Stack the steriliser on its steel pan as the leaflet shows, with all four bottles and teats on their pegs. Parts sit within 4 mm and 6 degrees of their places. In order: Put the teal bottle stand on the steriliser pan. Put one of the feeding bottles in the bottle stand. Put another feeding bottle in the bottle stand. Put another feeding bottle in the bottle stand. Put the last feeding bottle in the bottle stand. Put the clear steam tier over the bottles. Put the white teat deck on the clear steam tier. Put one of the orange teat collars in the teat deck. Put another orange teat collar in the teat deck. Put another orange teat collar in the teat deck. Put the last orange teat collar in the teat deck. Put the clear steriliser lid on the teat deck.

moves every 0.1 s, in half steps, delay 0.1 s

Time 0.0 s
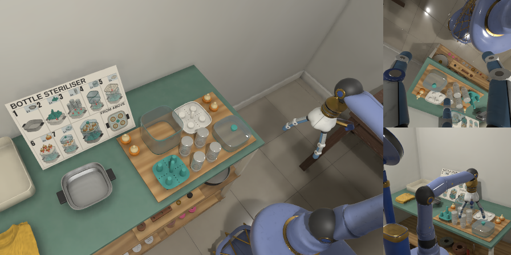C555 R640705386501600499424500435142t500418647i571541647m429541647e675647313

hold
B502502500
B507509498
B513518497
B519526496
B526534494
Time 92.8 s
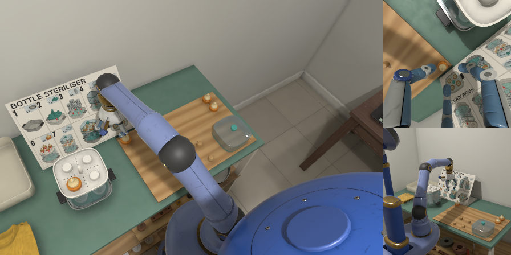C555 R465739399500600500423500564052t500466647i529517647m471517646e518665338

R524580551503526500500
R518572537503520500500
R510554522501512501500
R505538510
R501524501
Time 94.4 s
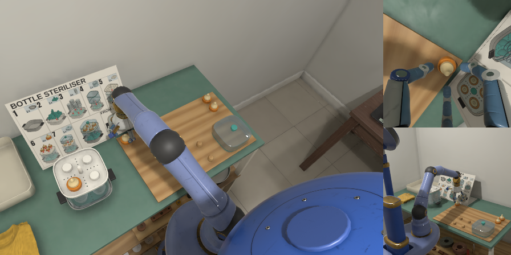C555 R471768412500600500439500579061t500461647i533519647m466519646e512675348

R500532500
R501520499
R501514499
hold
hold
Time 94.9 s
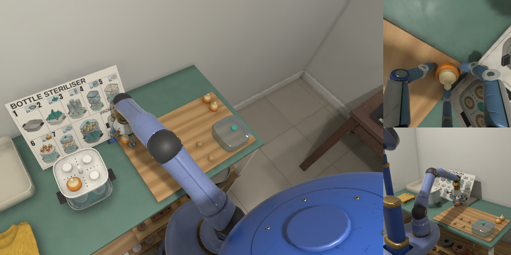C555 R471776412500600500439500580062t500461647i533519647m466520646e511678349

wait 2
Rt500502500i498499500m501499500
Rt500507500i493496500m506497500
Rt500512500i489494500m510494500
Rt500510500i495497500m510494500
Ri495497500m504498500
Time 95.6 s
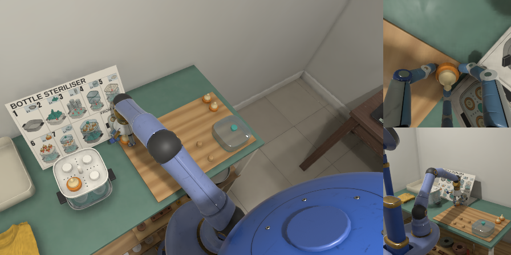C555 R471776412500600500439500579049t500468647i528516647m471517646e511678349

Rt500503499i494497498m503498499
Rt500514494i481489491m517490492
Rt500521491i474484486m525485487
Rt500521490i474484485m526485486
R499486499i474484485m527485486
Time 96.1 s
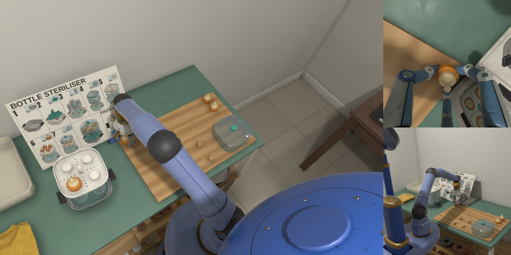C555 R471776412500600500439500579040t500473646i523514646m474514646e511678349

R497468497500502500500e499494489
R488444492500506500500t500521491
R476424484500512500500i473483484m528485485
R465412476499518499500
R457412470499522499500
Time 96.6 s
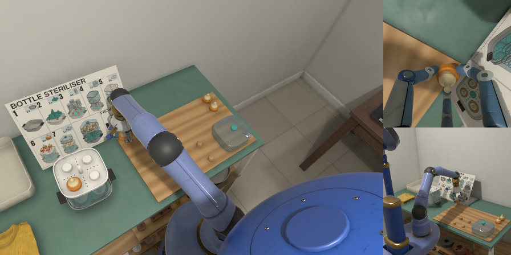C555 R469766410499600500443499582040t500473646i523514646m475515646e511675346

R448416465499524499500
R441418461500526500500
R438422458500528500500i474483485
R437426454499530499500
R439432448499530499500
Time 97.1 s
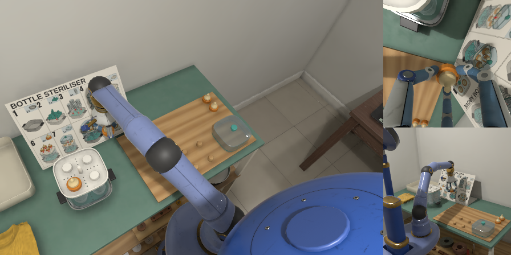C555 R455744401500600501463499593039t500473646i523514646m475515646e510674340

R442440442499528501500
R447448436499526501500
R452458433499526501500
R458470430500524500500
R463480424499522499500
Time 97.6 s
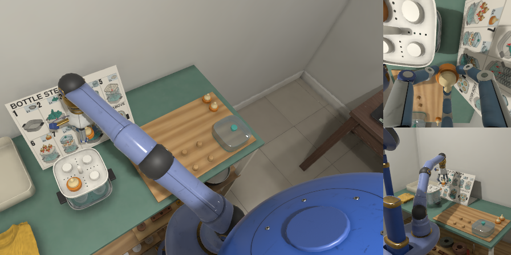C555 R440729386500600500487500599039t500473646i523514646m475515646e505677336

R467492417497522500500
R470500411499520501500
R474504415499518501500
R479510430500514500500
R488516457499508499500e494500468
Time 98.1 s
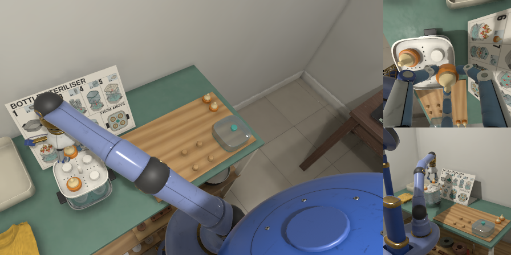C555 R432727364500600500506500600039t500473646i523514646m475515646e503676325

R491518474
R497516489499502501500
R498512496
hold
R500502500
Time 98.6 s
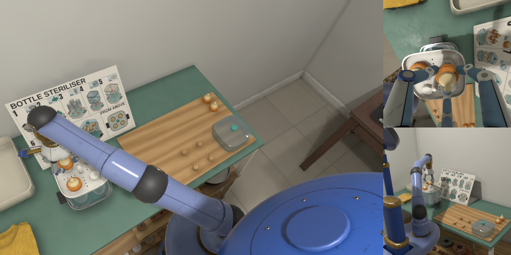C555 R430731357500600500511500599039t500473646i523514646m475515646e502675320

hold
hold
R500510500501500499500
R499522501
R499526499501500499500
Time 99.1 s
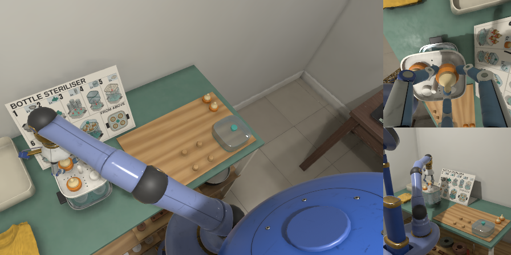C555 R430733357500600500511500599039t500473646i523514646m475515646e502675320

R500522500
R500518500
R500514500
R500510500
R500508500
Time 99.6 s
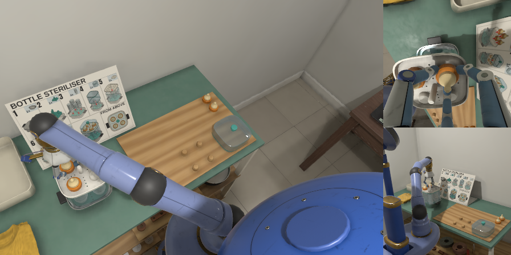C555 R429738357501600501511499599039t500473646i523514646m475515646e501676319

hold
hold
R500500500
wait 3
Rt500518492i477486488m524487488
Rt500508497i490494496m511494496
Rt500499500i500500501m500500501
Rt500499500i501500500m499501500
Rt500499500i501501500m499501500
Rt500498499i501501499m499501499
Rt500497500i502501500m498501500
Ri502501500m498501500
R500498500t500498500i502501500
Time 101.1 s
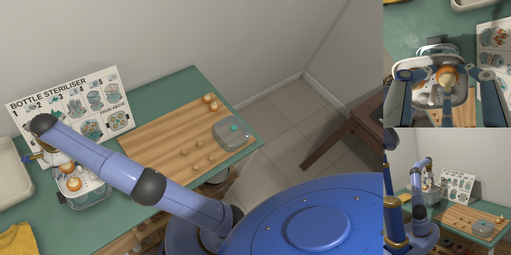C555 R429738357501600501511499599047t500469646i526516646m472517646e501676318

R500484500t500498500i502501500m500499500
R501468501t500499500m500499500
R504446501
R506430503t500499500i501500500m500501500
R524434519500498500500
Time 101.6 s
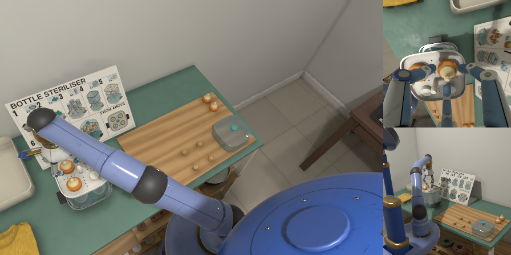C555 R430732357501600501511499599050t500467646i528517646m471516646e502676320

R547454537501496499500
R571474553500492500500
R586488563500490500500
R592496569500490500500
R593498570501490499500
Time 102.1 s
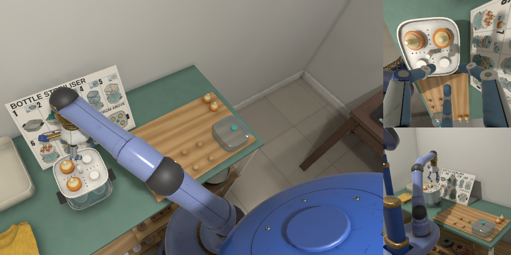C555 R445721369500600501505499600051t500466646i529517646m471517646e511666322

R593498570501490499500
R593500570500488497500e539476513
R592500571500488497500e534480517
R590500570501486499500e534482519
R592500569500486500500e534484522
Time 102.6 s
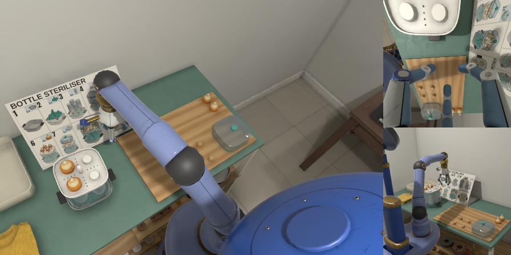C555 R467721386500600501495499600051t500466646i529517646m471517646e523658326

R592504569500486500500
R590508570501488499500
R590512570501486499500
R592514569501486499500
R592516569501486499500
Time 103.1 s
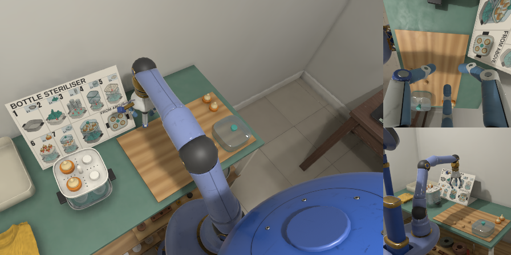C555 R491723404500600500482500598051t500466646i529517646m471517646e531655333

R589520569501486499500
R589526569500486500500
R587530567500486500500
R589532566501486499500
R586534566501486499500e507522549
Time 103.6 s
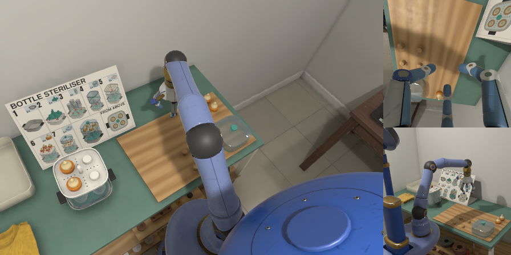C555 R517730424500600500468500595051t500466646i529517646m471517646e535657344

R586538566501486499500e509526553
R586542566501486499500e515530559
R587542565503486500500e522530560
R584542565501488501500
R584542565500488500500
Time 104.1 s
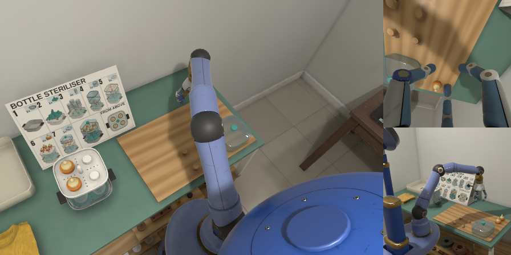C555 R540740442500600500456500590051t500466646i529517646m471517646e539664359

R586542566501488499500
R584540565503488500500
R586542563503490500500
R584544565503490500500
R573542557503492500500
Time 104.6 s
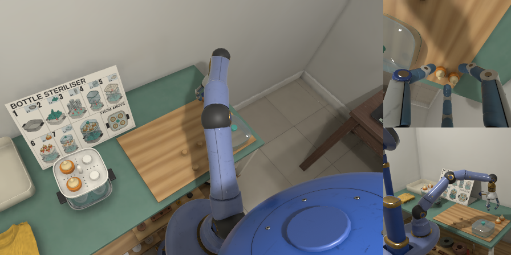C555 R562752459500600500447500585051t500466646i529517646m471517646e549677377

R559540545501494499500
R540536530
R521530519503498500500
R509520508
R503512503
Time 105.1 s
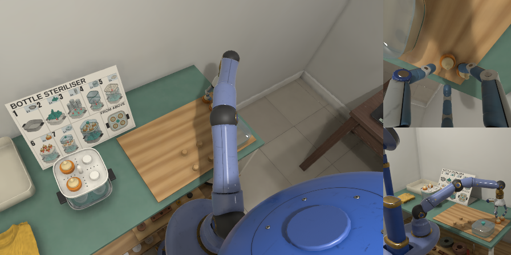C555 R573761468500600500443500582051t500466646i529517646m471517646e559690387

R500508500500500500500
hold
hold
hold
R496514499500504500500t500495500i505503500m495502500
R493532496500508500500
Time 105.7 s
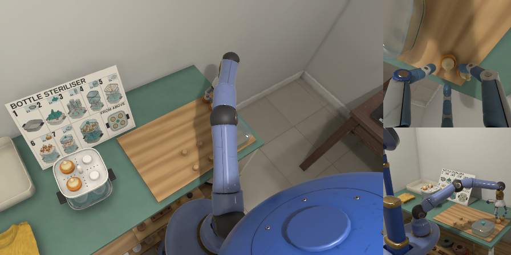C555 R574763468500600500443500582051t500466646i529517646m471517646e559691388

R494548497500508500500i504502500
R497552497500506500500
R501544499
R500530500e492514506
R500518500
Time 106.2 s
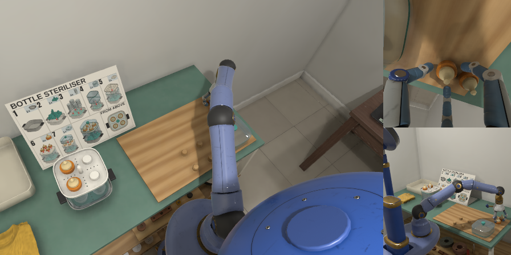C555 R573774467500600500448500585062t500461646i534520647m466519646e557693389

R500512500
hold
hold
hold
Rt500501500i498499500m502499500
Rt500507500i493496500m507496500
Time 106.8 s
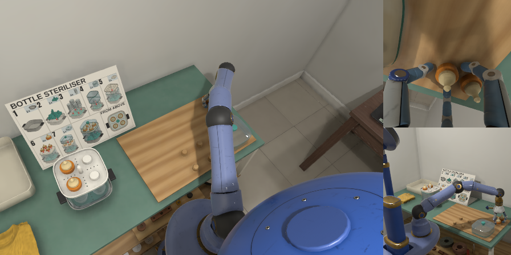C555 R573777467500600500448500585062t500461646i534520647m466519646e556695389

Rt500511500i490494500m510494500
Rt500510500i491495500m509495500
Rt500506499i491495497m509495498
Rt500515494i479488490m521488490
Rt500525488i468481480m532482480
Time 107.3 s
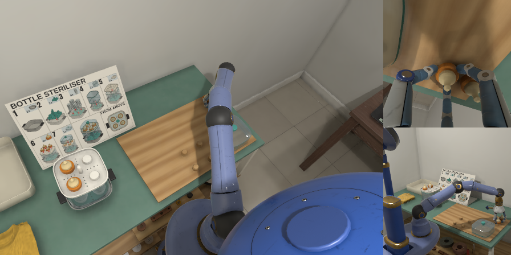C555 R573777467500600500448500585042t500471646i525514646m475514646e556695389

Rt500527486i467481478m533481478
R499498499
R496484496i466481478
R488466489500498500500
R470452471500492500500
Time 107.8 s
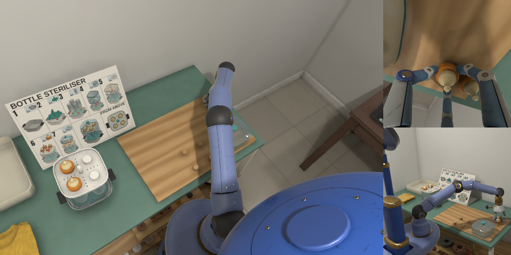C555 R572776467500600500448500585039t500473645i524514646m476514645e556694389

R450450450500488500500
R431454436500486500500
R425460428497482500500
R422466425497480500500
R421468424497480500500e459442431
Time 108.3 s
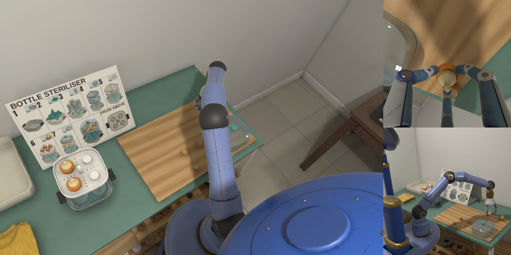C555 R559764454500600501439499579039t500473645i524514646m476514645e547677376

R419468422499478499500
R421470424499476499500
R422470425497476500500
R422470425497476500500
R422470425497476500500
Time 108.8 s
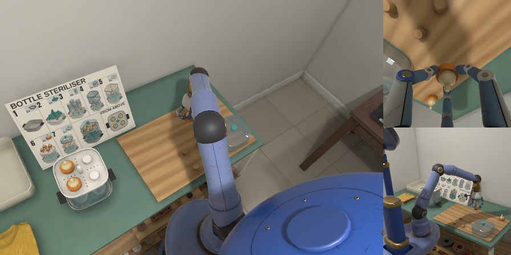C555 R537755432500600501423500564039t500473645i524514646m476514645e540662358

R421468424497474500500
R422468425499474499500
R419468425500474500500
R422470425499474501500
R424470426497472500500
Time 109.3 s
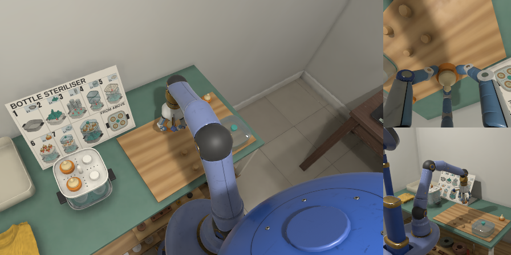C555 R516747412500600501410500544039t500473645i524514646m476514645e540654341

R422468425499472499500
R422468425500474500500e499488459
R422470425499474501500
R424470426497476500500
R424468426497476500500
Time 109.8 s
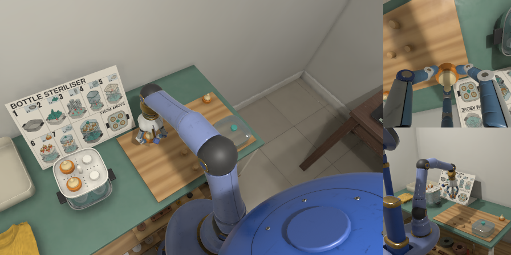C555 R496739392500600501402500521039t500473645i524514646m476514645e542650330

R422468425499476501500m532480479
R422470425500476500500
R422470425500478500500
R422470425499478501500
R422470425497478500500
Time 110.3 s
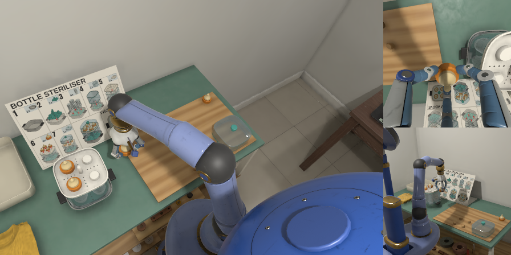C555 R476731372500600501400500500039t500473645i524514646m476514645e540649324

R422472425497480500500
R424478426499484501500
R436494437500486500500
R448508451500490500500
R466518469499494501500
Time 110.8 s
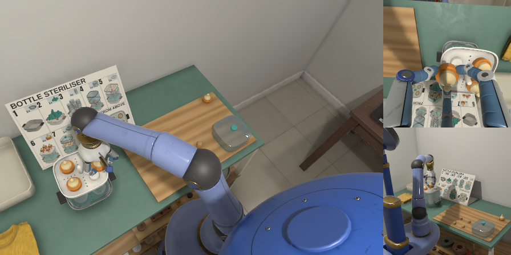C555 R457726354501600500401501484039t500473645i524514646m476514645e532652321

R484522485
R496518496
R499514499
hold
hold
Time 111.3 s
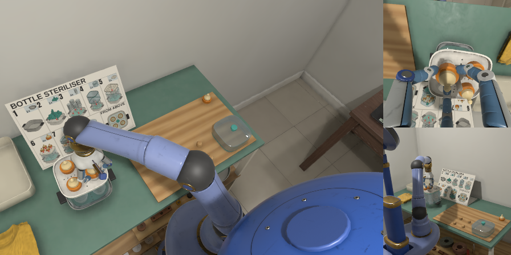C555 R453731351500600500402500483039t500473645i524514646m476514645e528654321

hold
R501512499
R501524499501498501500
R501526499e495502493
R500522500
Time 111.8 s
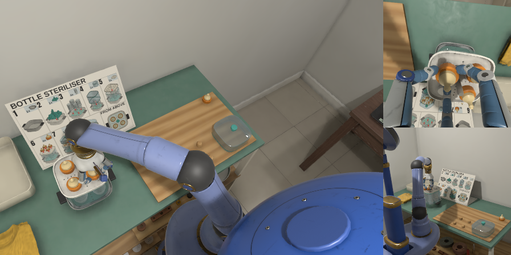C555 R454733351500600500402500482039t500473645i524514646m476514645e528654321

R500520500
R500516500
R500510500
R500508500
hold
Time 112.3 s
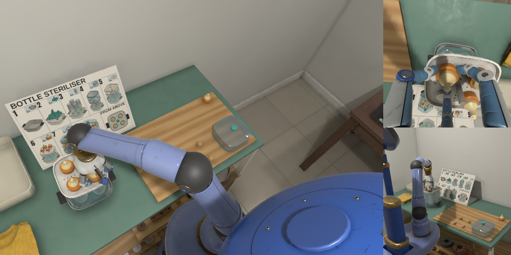C555 R454738351500600500402500482039t500473645i524514646m476514645e527654320

hold
R500500500
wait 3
Rt500522490i471483483m528482483
Rt500509497i487492495m513492495
Rt500499500i500500501m500500501
Rt500499500i501501500m499500500
Rt500499500i501501500m499501500
Rt500499499i501501499m499501499
Rt500499500
Rt500499500
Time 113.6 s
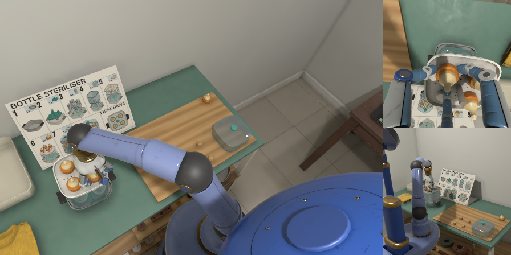C555 R454738351500600500402500482045t500470645i526515646m474515646e527654320

R500498500
R500484500t500501500
R501466501t500501500i501501500m499500500
R503442503t500499501i502501501m498501501
R506422505t500497501
R520426520m498501501
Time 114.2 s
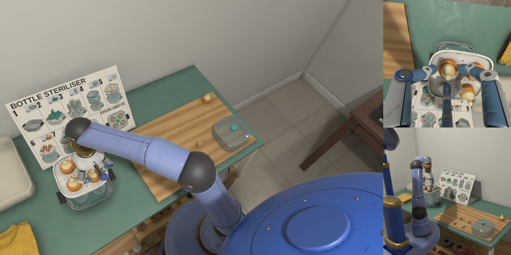C555 R454731351500600500402500482046t500470645i527516646m473516646e529654320

R536446540i501500500
R552474565t500498500
R565498580t500499501
R571518585
R573526587
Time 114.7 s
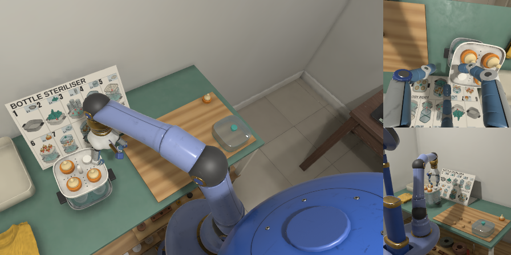C555 R464720363499600500402499482051t500466646i529517646m471517647e535651323

R572530588
R572532588
R571530585
R573532587
R572532588
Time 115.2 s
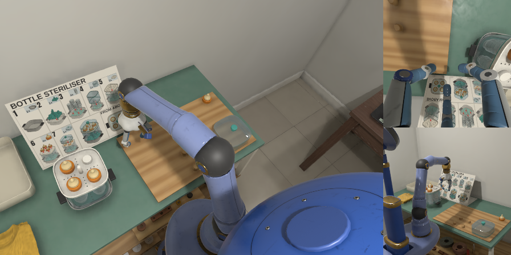C555 R483728386499600499402499482051t500466647i529517646m471517647e540650329

R570532587
R571530585e491514537
R573530587501502499500
R572530588
R573532589501500499500
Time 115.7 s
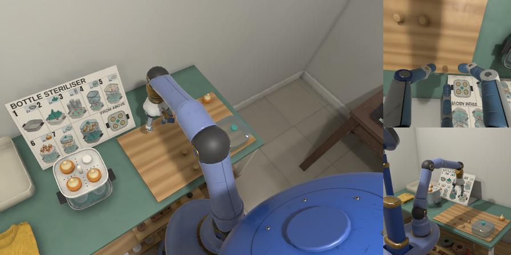C555 R503737412500600499402500482051t500466647i529517646m471517647e539654339

R571532585
R571532585
R571530585
R572530588
R572530588
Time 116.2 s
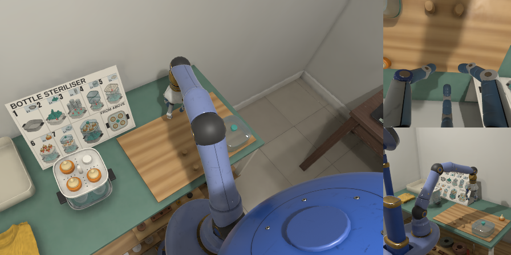C555 R522745435500600499402500482051t500466647i529517646m471517647e539662356

R571532585
R573532587
R570530587
R562528577
R555524565
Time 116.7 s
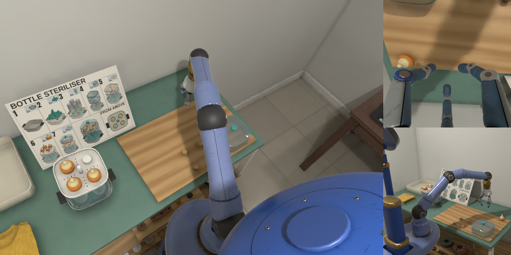C555 R541754457500600499402500482051t500466647i529517646m471517647e545677376

R540516549
R526512534
R514506520
R508502512
R506502505
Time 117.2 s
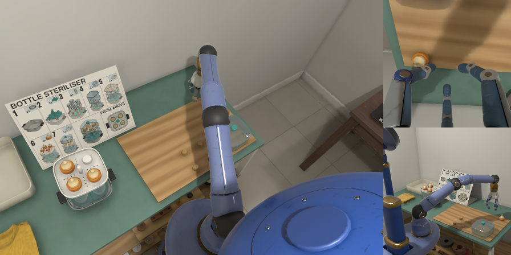C555 R549757467500600499402500482051t500466647i529517646m471517647e552690386

hold
R500500500
hold
hold
B500494500
R500498500 B501482500
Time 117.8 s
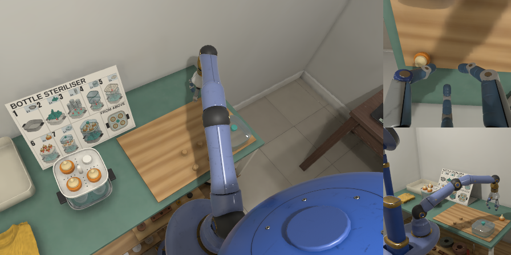C555 R549758468500600499402500482051t500466647i529517646m471517647e552691387

B501469500
B501462500
B501462501
B501469501
B501480500
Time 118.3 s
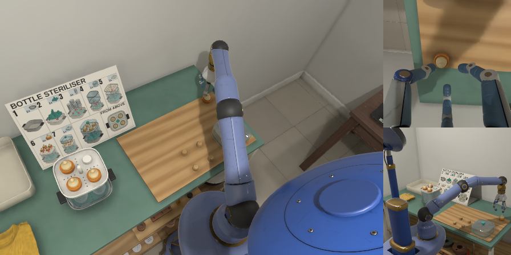C555 R561758477500600499402500482051t500466647i529517646m471517647e564691396

hold
hold
hold
hold
hold
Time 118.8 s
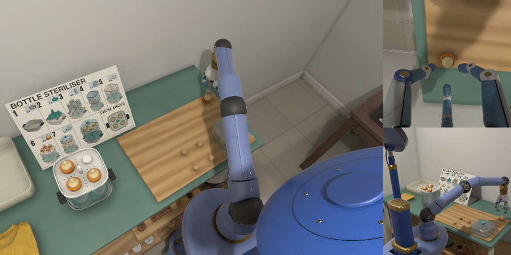C555 R565758480500600499402500482051t500466647i529517646m471517647e568691399

hold
hold
hold
R500510500
R500520500
R500522500
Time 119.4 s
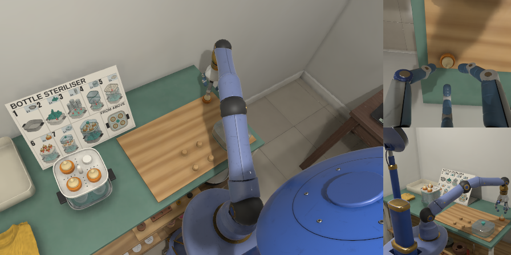C555 R565758480500600499402500482051t500466647i529517646m471517647e568691399

R500516500
R500512500
R501510501
hold
hold
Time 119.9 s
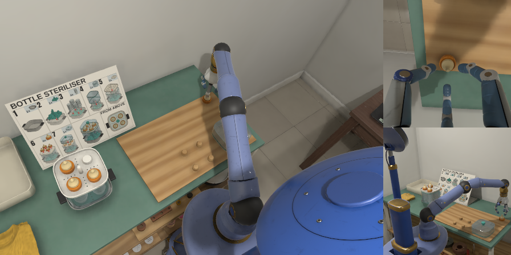C555 R565763480500600499402500482051t500466647i529517646m471517647e568692399

hold
hold
R499516499501500499500t500498500i502501500m498501500
R496534499t500495500i505503500m495503500
R496546499t500495500
R500548500
